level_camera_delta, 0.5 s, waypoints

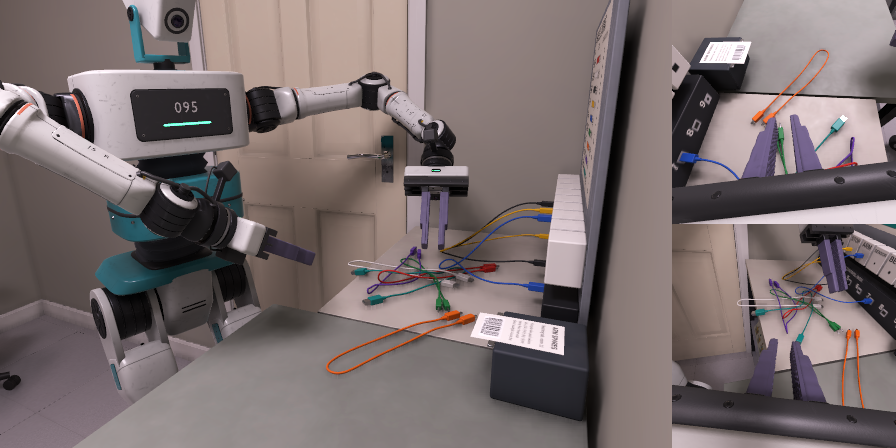R -71 265 735, 64 50 59, 68 0 -73, 19. L 178 270 801, -18 71 -69, -97 0 25, 19. Base. Camera 1193, -1 27 96, 100 4 0

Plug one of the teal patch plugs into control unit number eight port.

R500500500 L503573465504500499500 B500500500
